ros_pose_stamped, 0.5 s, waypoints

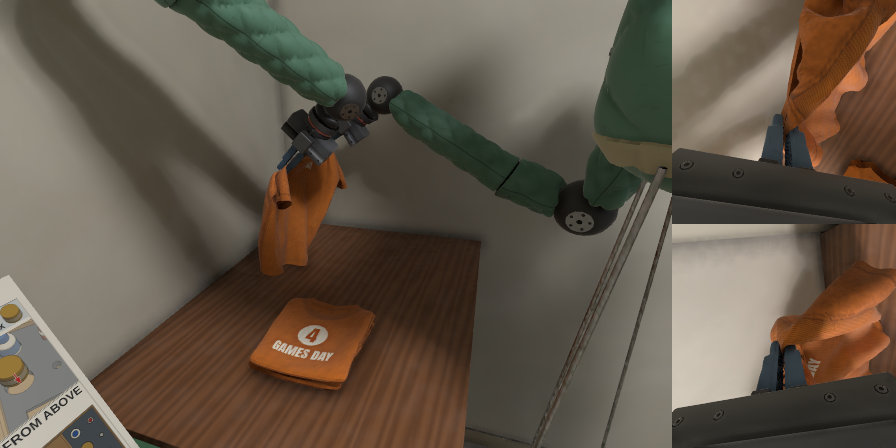R 865 -92 303, 72 40 -56, -49 -27 -83, 4. L 767 88 288, 64 29 -71, -59 -39 -70, 5. Base. Camera 26 563 501, 71 -59 -38, -65 -76 -4
right_pose: {position: {x: 0.8649, y: -0.0920, z: 0.3031}, orientation: {x: -0.761, y: 0.450, z: -0.237, w: 0.402}}
right_gripper: {position: 0.0041}
left_pose: {position: {x: 0.7673, y: 0.0876, z: 0.2876}, orientation: {x: -0.804, y: 0.455, z: -0.225, w: 0.309}}
left_gripper: {position: 0.0049}
base: {forward: 0.0000, left: 0.0000, turn_left: 0.000}

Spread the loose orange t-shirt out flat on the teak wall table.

right_pose: {position: {x: 0.8167, y: -0.1203, z: 0.2467}, orientation: {x: -0.775, y: 0.458, z: -0.225, w: 0.374}}
right_gripper: {position: 0.0025}
left_pose: {position: {x: 0.7182, y: 0.0611, z: 0.2336}, orientation: {x: -0.811, y: 0.462, z: -0.213, w: 0.289}}
left_gripper: {position: 0.0000}
